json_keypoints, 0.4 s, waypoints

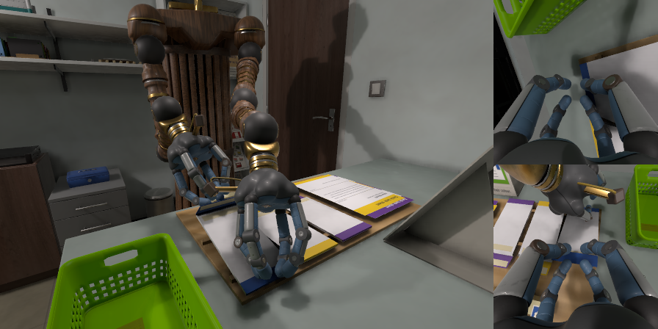R 778 -152 110, 67 28 -69, -23 -81 -54, 32, tips 0 -26 179, 26 0 179, 0 26 179, -26 0 179. L 994 -105 45, 60 -19 -78, -69 -62 -37, 33, tips 0 26 179, 26 0 179, 0 -26 179, -27 0 178. Base. Camera 1309 -275 330, -90 35 -26, 37 93 -2
{"right": {"points": [698.4, -184.9, 193.0, 784.2, -130.5, 124.1, 772.4, -172.6, 95.8], "thumb": [0.0, -25.6, 179.3], "index": [25.9, 0.1, 179.2], "middle": [-0.2, 26.0, 179.1], "ring": [-25.6, -0.3, 179.1]}, "left": {"points": [921.8, -82.0, 137.8, 975.8, -121.8, 34.9, 1011.9, -88.9, 54.6], "thumb": [0.0, 26.0, 178.9], "index": [26.1, 0.2, 178.6], "middle": [0.0, -26.3, 178.7], "ring": [-26.6, -0.4, 178.4]}, "base": [0.0, 0.0, 0.000]}

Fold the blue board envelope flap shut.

{"right": {"points": [672.4, -199.4, 183.5, 759.4, -143.7, 117.3, 748.9, -184.9, 88.7], "thumb": [0.0, -25.3, 179.2], "index": [25.5, 0.1, 179.1], "middle": [0.1, 25.5, 178.8], "ring": [-26.3, -0.2, 179.4]}, "left": {"points": [921.2, -81.7, 135.9, 975.1, -121.9, 33.0, 1011.6, -88.5, 52.9], "thumb": [0.0, 26.4, 179.1], "index": [26.0, 0.5, 178.5], "middle": [-0.7, -26.0, 178.8], "ring": [-31.0, 1.8, 179.8]}, "base": [0.0, 0.1, 0.000]}
